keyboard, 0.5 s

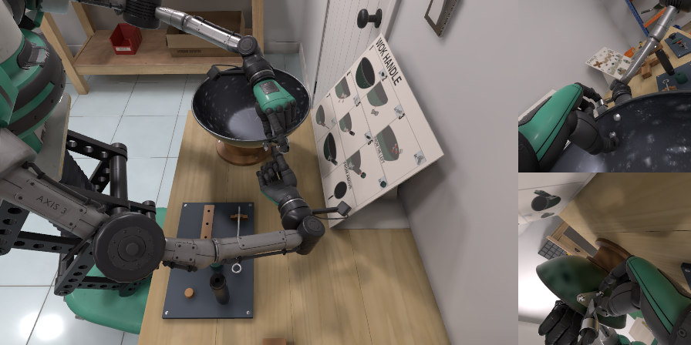R 32 536 493, -27 -55 79, -18 83 52, 1, tips 14 34 125, 17 57 125, 7 44 74, -10 41 66, -22 40 59. L 33 502 489, 19 87 -47, -32 50 80, 44, tips 15 -9 124, 15 -92 125, 6 -45 63, -10 -43 56, -22 -42 51. Base. Camera 646, -1 78 62, 100 1 0

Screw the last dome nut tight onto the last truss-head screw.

R> x1 thumb -13 4 0 index 12 -3 0 L> x15
